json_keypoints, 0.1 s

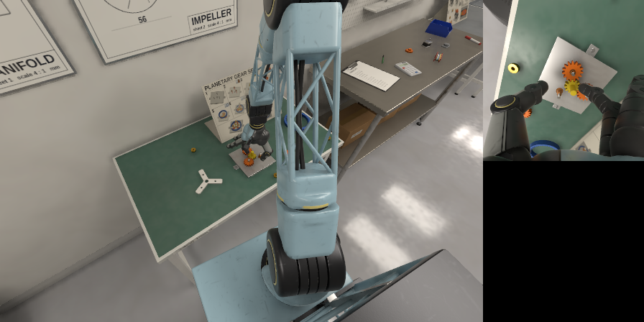R 562 -168 81, 0 0 -100, 83 56 0, 57, tips 0 -41 176, 30 123 158, 0 39 178, -30 122 159. Camera 7 171 868, 55 -27 -79, -44 -90 0
{"arm": {"points": [562.2, -167.5, 201.2, 529.4, -189.2, 81.4, 593.8, -146.2, 81.1], "thumb": [0.0, -41.3, 175.9], "index": [30.3, 123.1, 158.5], "middle": [0.0, 39.4, 177.8], "ring": [-30.3, 122.3, 159.2]}}

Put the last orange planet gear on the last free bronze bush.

{"arm": {"points": [555.2, -216.4, 213.1, 519.3, -233.2, 93.3, 590.1, -199.9, 92.9], "thumb": [0.0, -41.5, 175.9], "index": [30.3, 126.1, 155.5], "middle": [0.0, 40.0, 177.8], "ring": [-30.3, 125.7, 155.8]}}
